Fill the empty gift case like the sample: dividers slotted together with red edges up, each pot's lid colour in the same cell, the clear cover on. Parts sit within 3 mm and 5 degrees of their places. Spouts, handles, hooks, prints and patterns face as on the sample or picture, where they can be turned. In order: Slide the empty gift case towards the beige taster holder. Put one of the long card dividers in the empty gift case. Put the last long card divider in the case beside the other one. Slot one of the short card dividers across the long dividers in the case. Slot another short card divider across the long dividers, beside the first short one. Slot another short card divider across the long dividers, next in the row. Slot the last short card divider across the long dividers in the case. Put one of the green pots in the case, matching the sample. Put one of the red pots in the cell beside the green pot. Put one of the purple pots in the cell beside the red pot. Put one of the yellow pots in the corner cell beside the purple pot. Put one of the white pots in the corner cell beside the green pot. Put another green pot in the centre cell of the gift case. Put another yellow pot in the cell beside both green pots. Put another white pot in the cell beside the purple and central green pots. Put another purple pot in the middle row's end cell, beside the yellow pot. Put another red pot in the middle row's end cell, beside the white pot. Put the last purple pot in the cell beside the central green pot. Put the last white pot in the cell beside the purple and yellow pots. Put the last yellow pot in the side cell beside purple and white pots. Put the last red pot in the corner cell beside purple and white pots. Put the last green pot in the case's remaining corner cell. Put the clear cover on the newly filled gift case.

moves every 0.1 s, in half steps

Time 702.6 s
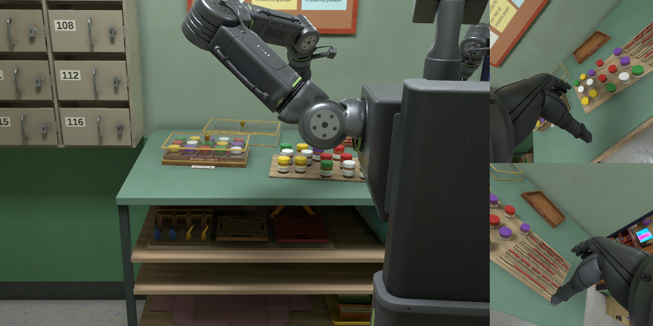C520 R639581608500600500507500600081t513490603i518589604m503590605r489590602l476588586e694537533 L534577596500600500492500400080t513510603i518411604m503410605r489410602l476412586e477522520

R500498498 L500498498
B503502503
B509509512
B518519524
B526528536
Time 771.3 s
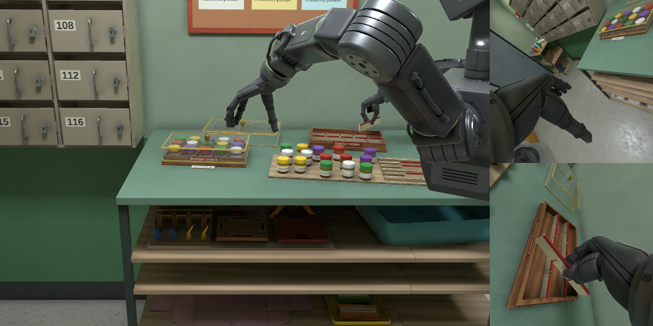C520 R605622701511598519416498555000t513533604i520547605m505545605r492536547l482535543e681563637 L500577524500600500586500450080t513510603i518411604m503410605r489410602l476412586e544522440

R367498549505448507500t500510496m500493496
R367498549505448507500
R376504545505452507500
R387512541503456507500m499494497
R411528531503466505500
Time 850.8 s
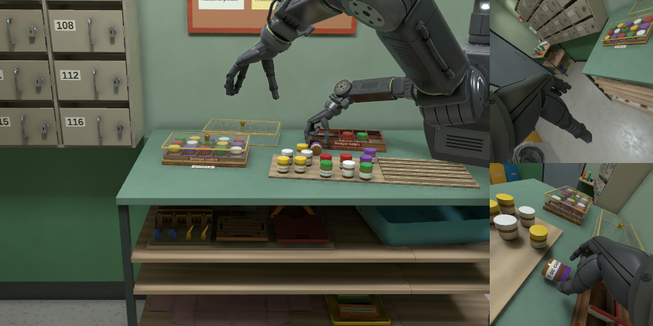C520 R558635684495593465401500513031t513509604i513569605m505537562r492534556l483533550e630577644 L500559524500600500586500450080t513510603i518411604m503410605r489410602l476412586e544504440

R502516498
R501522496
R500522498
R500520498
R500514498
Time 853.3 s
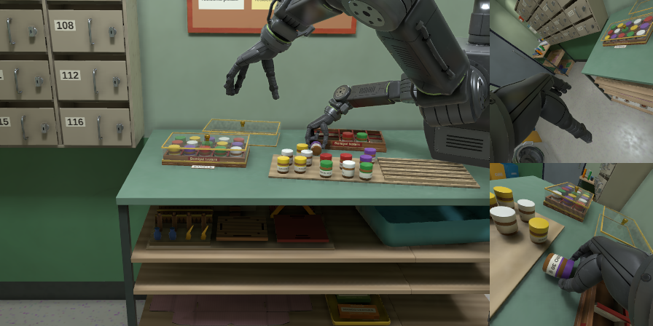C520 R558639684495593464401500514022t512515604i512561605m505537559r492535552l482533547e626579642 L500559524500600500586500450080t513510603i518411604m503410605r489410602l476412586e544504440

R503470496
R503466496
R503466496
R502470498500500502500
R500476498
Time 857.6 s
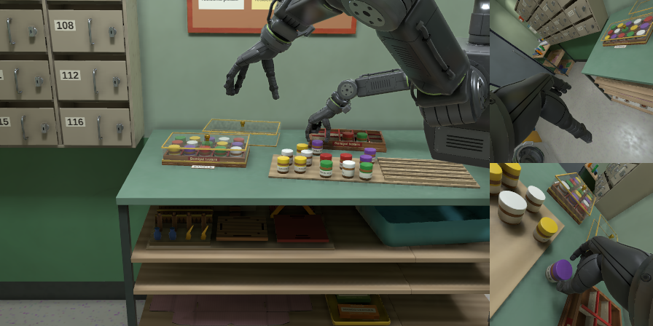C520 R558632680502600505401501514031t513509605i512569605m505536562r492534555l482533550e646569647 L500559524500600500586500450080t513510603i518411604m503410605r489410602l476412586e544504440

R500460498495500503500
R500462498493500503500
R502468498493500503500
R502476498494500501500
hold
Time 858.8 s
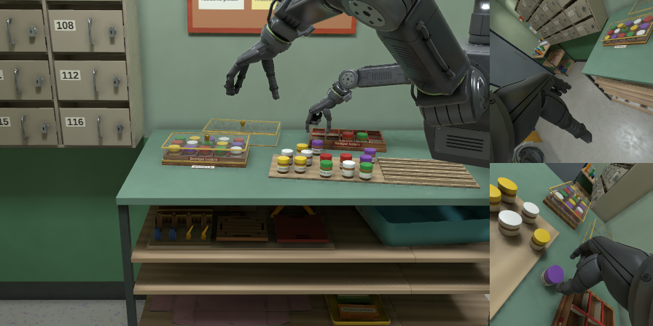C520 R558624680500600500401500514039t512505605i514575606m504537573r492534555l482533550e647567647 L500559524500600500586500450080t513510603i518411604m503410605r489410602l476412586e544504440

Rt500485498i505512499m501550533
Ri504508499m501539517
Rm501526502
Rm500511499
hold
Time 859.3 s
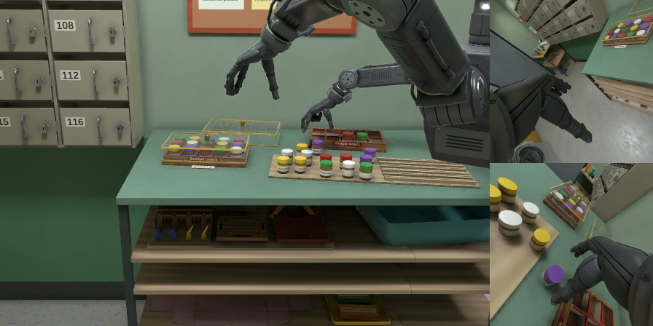C520 R558624680500600500401500514081t512490603i520587605m505587605r492534555l482533550e647567647 L500559524500600500586500450080t513510603i518411604m503410605r489410602l476412586e544504440

hold
hold
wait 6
R500502500500508500500t500510501i500495500m500494500
R500506502500514500500t500516501i500489500m500489500
R500510502500516500500t500516501i500489500m500488500
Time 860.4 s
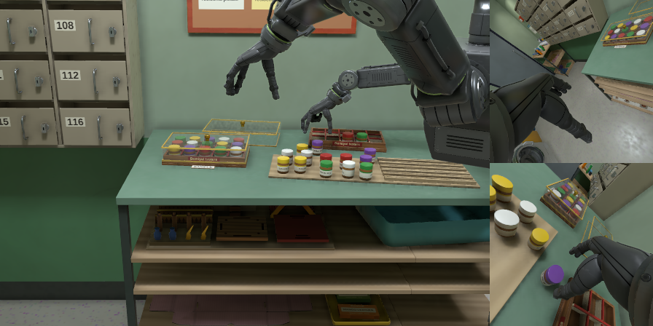C520 R558625681500600500402500519067t513501604i520579607m505582605r492534555l482533550e647567647 L500559524500600500586500450080t513510603i518411604m503410605r489410602l476412586e544504440

R500512502t500512500m500488500
Ri500493499m500489500
Rt500506500i500499500m500498500
R502500498t500506500i500498500m500499500r500500498l501500499
Rt500500501i500497500m500497500r499500500l501500501
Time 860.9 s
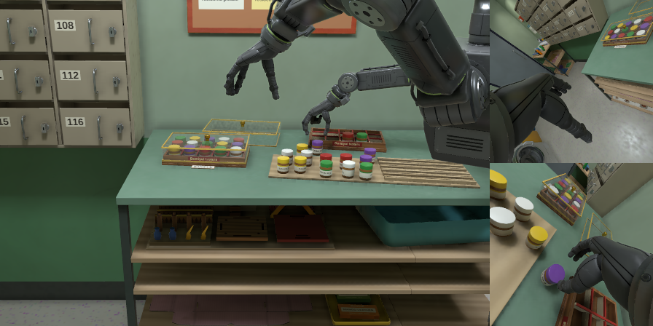C520 R558627681500600500402500522048t513512604i520573605m505573605r492534555l482533549e647567647 L500559524500600500586500450080t513510603i518411604m503410605r489410602l476412586e544504440

Rt500502500i500497500m500497500l501500500
R503500496t500497500r500500501l500500501
R503508492i500499500m500499500
R504520489502500500500
R504534491
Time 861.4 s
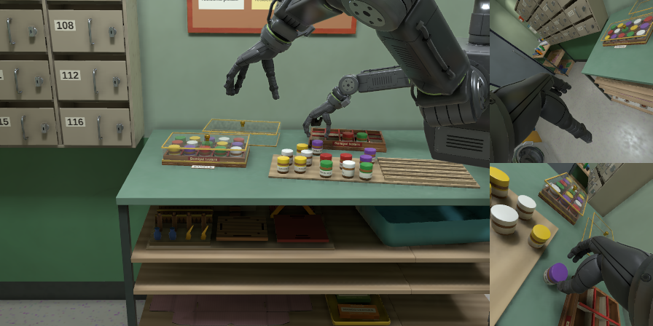C520 R558629680500600500402500522047t512510605i520570605m505570605r492534555l482533550e647568647 L500559524500600500586500450080t513510603i518411604m503410605r489410602l476412586e544504440

R503542492t500503500i500498500m500497500
R503538496t500505500i500495500m500495500
R500526498
Rt500504500i500495500m500495500
Rt500504500i500495500m500495500
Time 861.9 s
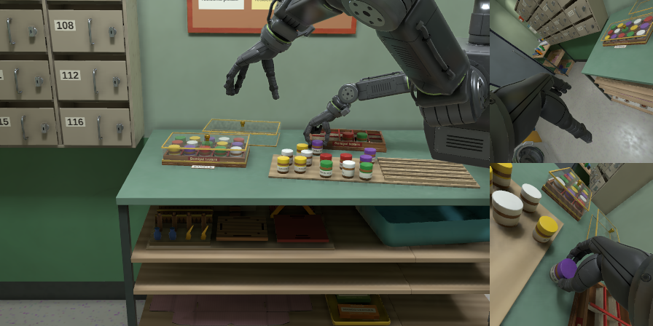C520 R558635680500600501402500522037t512515605i520564605m505564605r492534555l482533550e646571646 L500559524500600500586500450080t513510603i518411604m503410605r489410602l476412586e544504440

Rt500504500i500495500m500495500
Rt500504500i500495500m500495500
Rt500501500i500499500m500499500
Rt501507499i500497499m500498499r500500499l500500499
R502488498t501512498i500495499m500496498r500500497l500500498
R502474498t501514497i499494499m500494498l501500498
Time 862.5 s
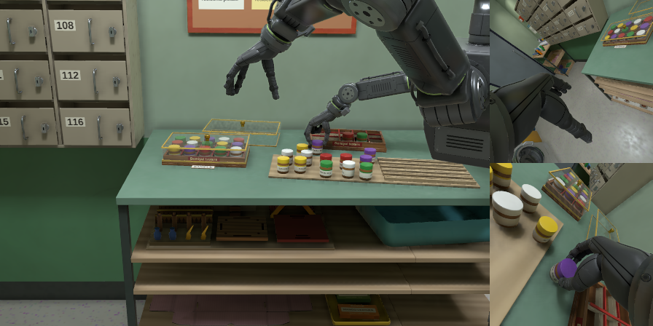C520 R558635680500600501402500522032t513516605i520562605m505561605r492534554l482533549e646570646 L500559524500600500586500450080t513510603i518411604m503410605r489410602l476412586e544504440

R500454498l501501498
R500438498t501514497i499492498m500493498r500500498l501501498
R506428503500504500500t501513497r500500498e511466506
R512428510500512500500r500500498l500500498e515468505
R527440529500528500500
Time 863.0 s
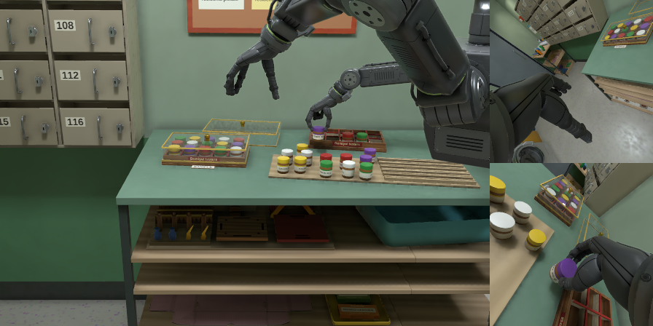C520 R559622681500600501403500526031t513517604i520561605m505560605r492534551l482533546e649565647 L500559524500600500586500450080t513510603i518411604m503410605r489410602l476412586e544504440

R544456549500544500500i499493499r500500498l500500498
R561474570500562500500
R571488582500572500500
R567500579500570500500r500501498l500501499
R555508565502558500500
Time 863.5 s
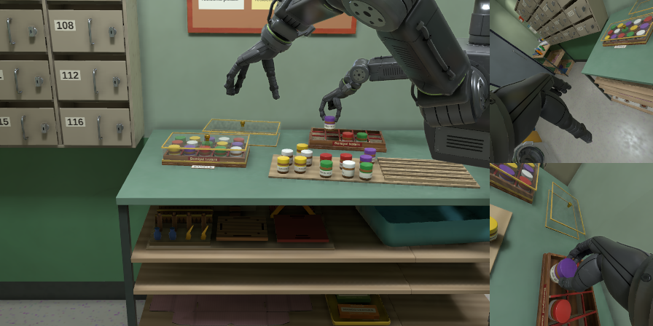C520 R572618696500600500425500566031t513517604i520561605m505560605r492534548l482534544e655562647 L501559524500600500586500450080t513510603i518411604m503410605r489410602l476412586e544504440

R535512541502538500500
R519510520502520500500
R507506505500508500500t500514497r499501499l500501499
hold
hold
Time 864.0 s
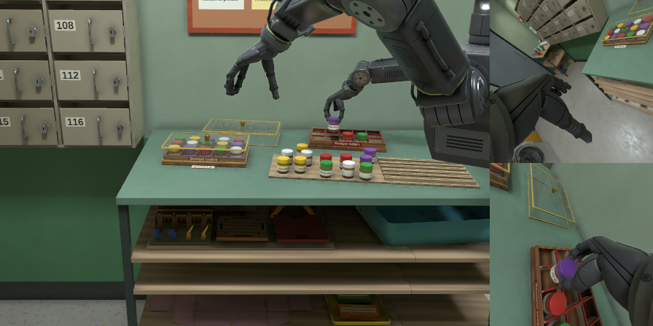C520 R575620701500600500434500575031t512517604i520561605m505560605r491535547l482535543e655562647 L500559524500600500586500450080t513510603i518411604m503410605r489410602l476412586e544504440

hold
R502506498
R504516499
R505534497
R503548496
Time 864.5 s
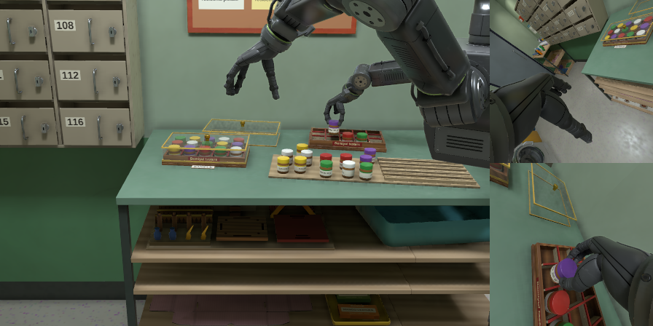C520 R576624701500600500434500575031t512517604i520561605m505560605r491535547l482535543e655563647 L500559524500600500586500450080t513510603i518411604m503410605r489410602l476412586e544504440

R501554496
R502552498
R500538498
R502524498t501510498i500494499m500495499r500501500
Rt500503500i500498500m500498500r500501500
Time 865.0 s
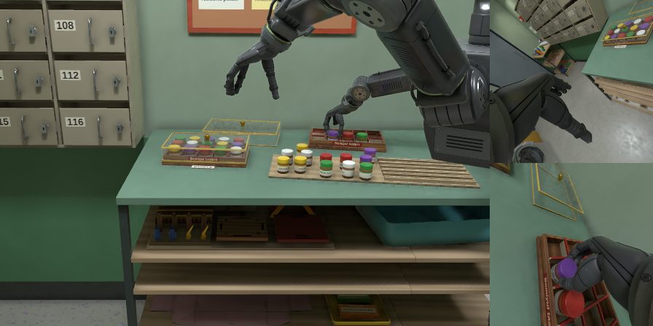C520 R576633701500600500434500575032t512517604i520561605m505560605r491536547l482535543e653567647 L500559524500600500586500450080t513510603i518411604m503410605r489410602l476412586e544504440

R501504496t500499500i500501500m500501500r500499500
R501498496t500499500i500502500m500501500r500499500
Rt500499500i500502500m500502500
Rt500498500i500503500m500503500
Rt500495500i500505500m500506500r500500501l500499501
Rt500495500i500505500m500506500r500499503l500500502
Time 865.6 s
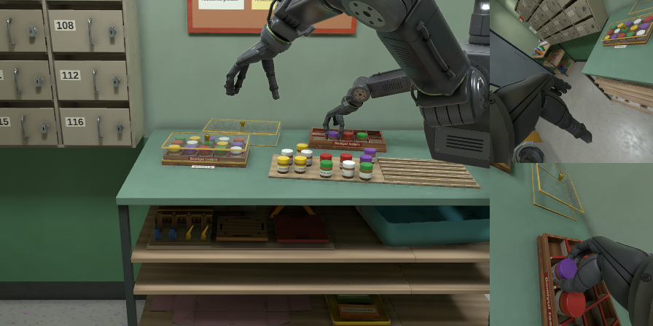C520 R576633701500600500434500575039t512513605i520565605m505564605r491535547l482535543e653567647 L500559524500600500586500450080t513510603i518411604m503410605r489410602l476412586e544504440

Ri500504500l500499503
Rr500499506l501497504
R500496498l501498504
R500486498l500500503
R497472495r500500502l500500502
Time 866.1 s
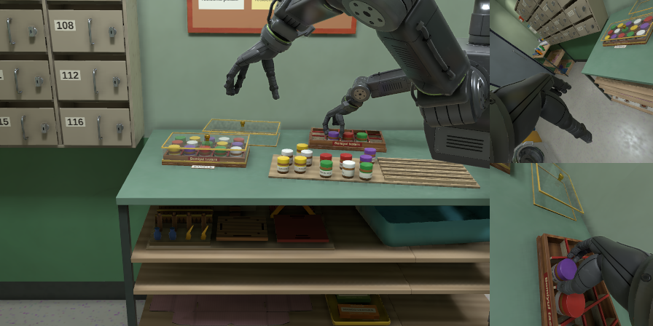C520 R576633701500600500434500575047t512509605i520569605m505569605r492534554l482533548e653567647 L500559524500600500586500450080t513510603i518411604m503410605r489410602l476412586e544504440

R485460481500498500500
R470456462500494500500r500500501
R450462438500488500500l501500501e489488504
R433474419500484500500
R418486402500480500500
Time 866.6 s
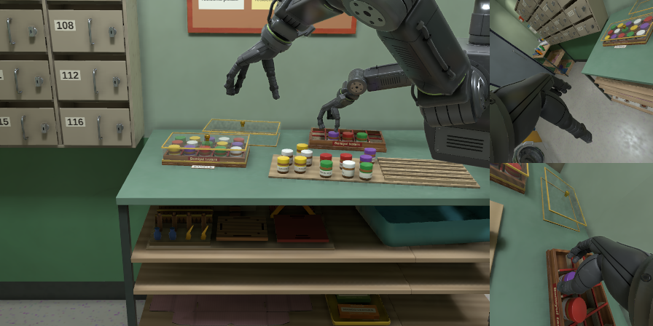C520 R568625692500600500430500571047t512509605i520569605m505569605r492534555l482533550e652564647 L501559524500600500586500450080t513510603i518411604m503410605r489410602l476412586e544504440

R410494392500478500500
R406498390500478502500
R408498392500480502500
R420502404500482502500
R437504423500486500500
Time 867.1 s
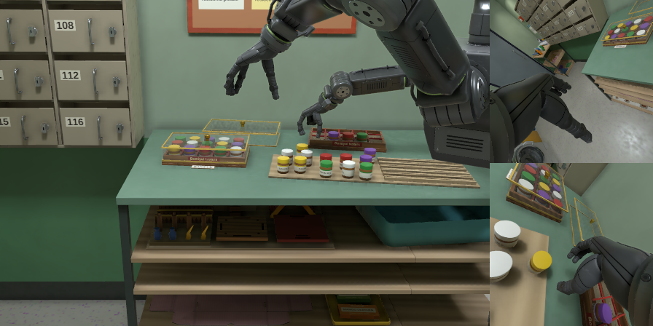C520 R549625669500600500420500560047t512509605i520569605m505569605r492534555l482533550e642569647 L500559524500600500586500450080t513510603i518411604m503410605r489410602l476412586e544504440

R458504450500490500500
R479504472
R492502486
R499502496
hold
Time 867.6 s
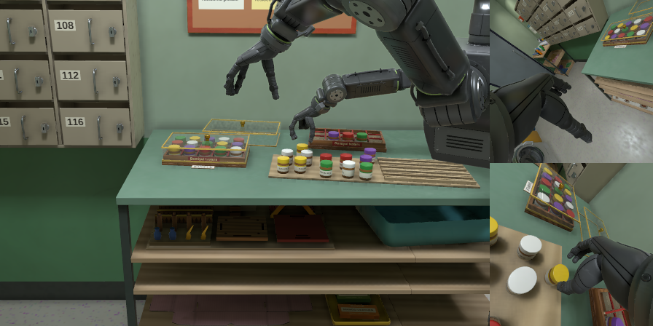C520 R543626662500600500418500557047t512509605i520569605m505569605r492534555l482533550e637571647 L500559524500600500586500450080t513510603i518411604m503410605r489410602l476412586e544504440

hold
hold
R502508498500498500500
R505516497
R505528497e494504499
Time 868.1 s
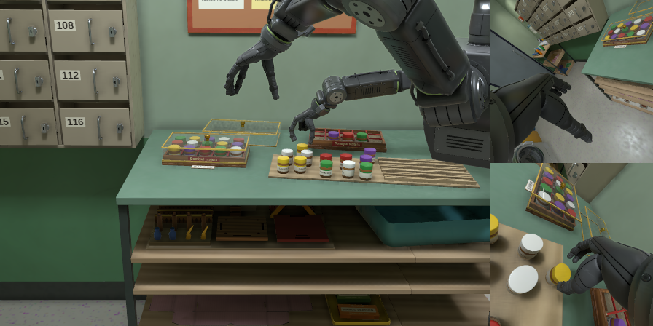C520 R543628662500600500417500556047t512509605i520569605m505569605r492534555l482533550e637571646 L500559524500600500586500450080t513510603i518411604m503410605r489410602l476412586e544504440

R502534498t501503500i500497500m500497500
R500530498t501505500i500495500m500495500
R500522498m500495500
R502510498t500505500i500495500m500495500
Rt500504500i500495500m500495500
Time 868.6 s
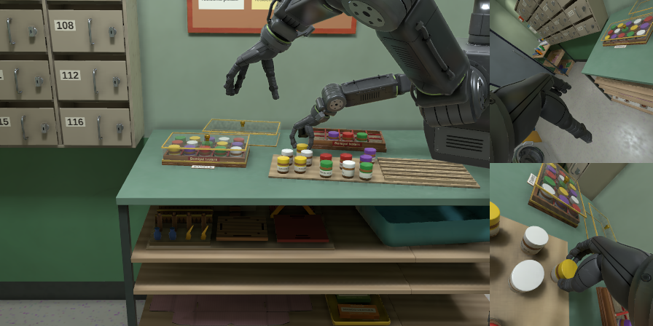C520 R543633662500600500417500556036t513515605i520563606m505563605r492534555l482533550e636572646 L500559524500600500586500450080t513510603i518411604m503410605r489410602l476412586e544504440

Rt500504500i500494500m500495500
Rt500499500i500494500m500499500
Rt500502499i500499499m500499499
R500496498t500508499i499498499m500497499r500500499l500500499
R500484498t501514498i499496499m500494498r500500497l500500498
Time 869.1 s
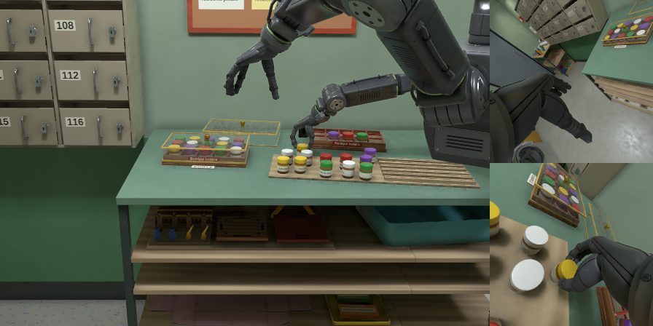C520 R543633662500600500417500556033t513515604i520560605m505561605r492534555l482533550e637572646 L500559524500600500586500450080t513510603i518411604m503410605r489410602l476412586e544504440

R500466498t501510499i499496500m500495499
R502442500i500495499l501500498
R505426505500502500500r500500498l501500498
R516428523500506500500t500511498i499494499m500494498r500500498
R528440550500510500500t500512498m500494498r500500498l500500498
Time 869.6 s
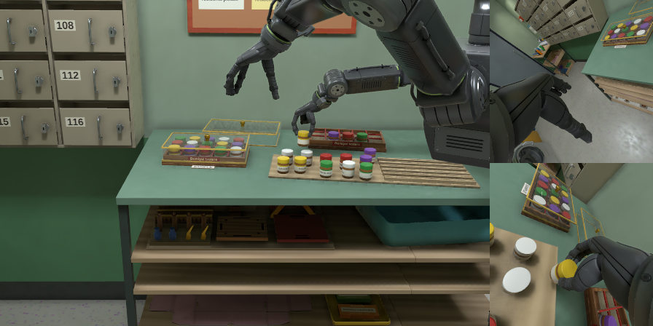C520 R544621665500600500418500557032t513516605i520560605m505560605r492533551l483533546e639568647 L500559524500600500586500450080t513510603i518411604m503410605r489410602l476412586e544504440

R544462583500516500500t500513497i499494499m500493498r500500498l500500498
R557476614500520500500r500500498
R568490632500524500500r500501498l500501498
R572498639500526500500e512488502
R565504626500524500500
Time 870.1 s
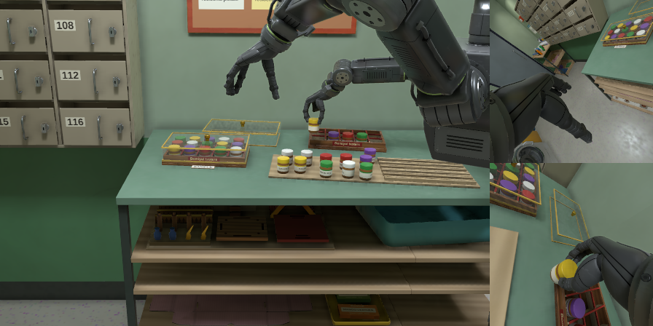C520 R557618690500600499428500570031t513516604i520560605m505560605r492534549l482534544e644565648 L500559524500600500586500450080t513510603i518411604m503410605r489410602l476412586e544504440

R554508603500520500500
R537510568502512500500r500501499l500501499
R520510536
hold
R504502503502502498500
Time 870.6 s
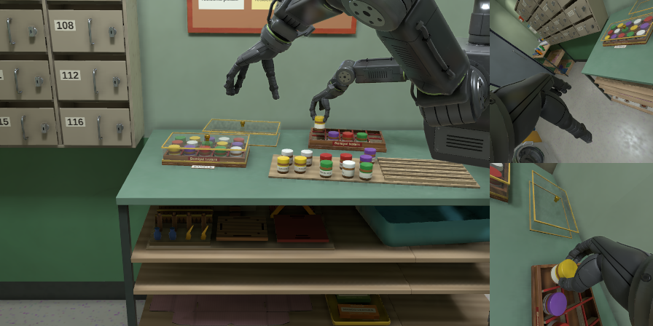C520 R562620703500600500433500575031t513516604i520560605m505560605r492535548l482535543e643565648 L500559524500600500586500450080t513510603i518411604m503410605r489410602l476412586e544504440

R502498498r499501499
hold
hold
R499506496
R499518496500502500500
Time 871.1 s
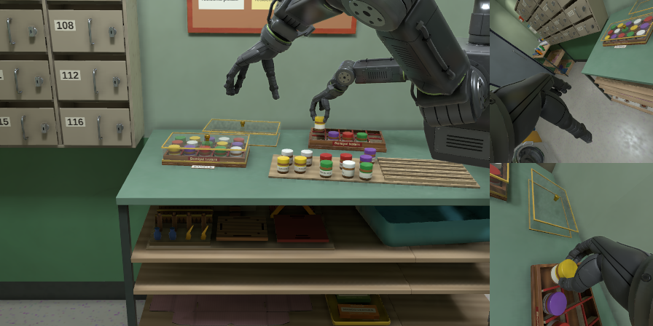C520 R563620703500600500434500575031t513516604i520560605m505560605r491536547l482535543e643565648 L500559524500600500586500450080t513510603i518411604m503410605r489410602l476412586e544504440

R499534496
R501546496
R501554496
R501552496
R500538498
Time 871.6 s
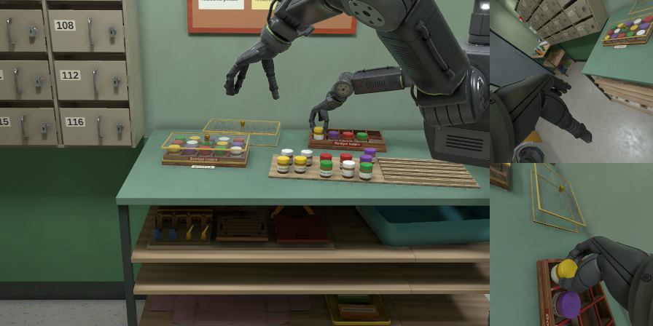C520 R562631702501600500435500576031t513516604i520560605m505560605r491536547l482535543e641569647 L500559524500600500586500450080t513510603i518411604m503410605r489410602l476412586e544504440

R500524498t501510499i499495499m500495499
R502510498t500503500i500498500m500498500
R502504498t500499500i500501500m500501500
Rt500499500i500502500
R500496498t500499500i500502500m500502500
R500496498t500498500i500503500m500503500
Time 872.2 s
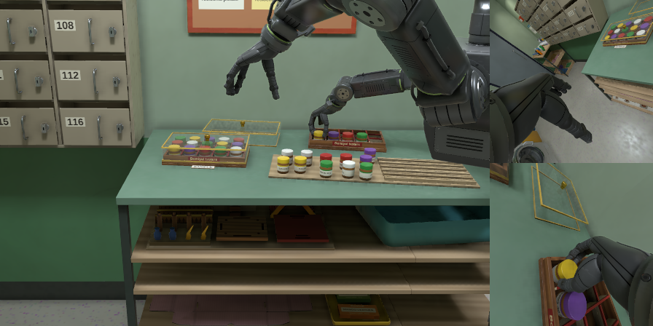C520 R562633702501600500435500576035t513514605i520562606m505562606r491536547l482535543e640571647 L500559524500600500586500450080t513510603i518411604m503410605r489410602l476412586e544504440

Rt500495500i500507500m500506500r500499501l500500501
Rt500495500i500507500m500506500l501498502
Rt500497500r500499505l500498504
Rr500499504l500499503
R503496496
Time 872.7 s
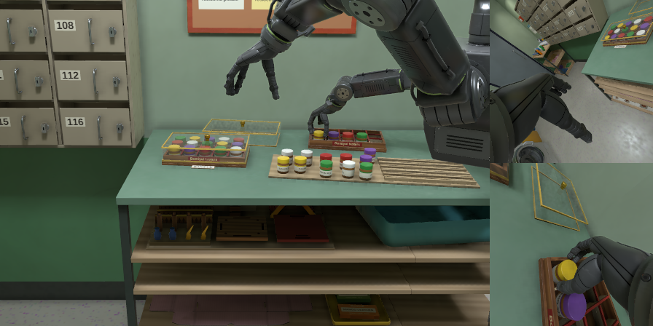C520 R562633702501600500435500576047t513509605i520569606m505568606r491534551l482533546e640571647 L500559524500600500586500450080t513510603i518411604m503410605r489410602l476412586e544504440

R501486496r501499503l501500501
R499472494l501500501
R488460477500496500500
R476456455500490500500r500500502l500500501
R460464430500484502500l500500501
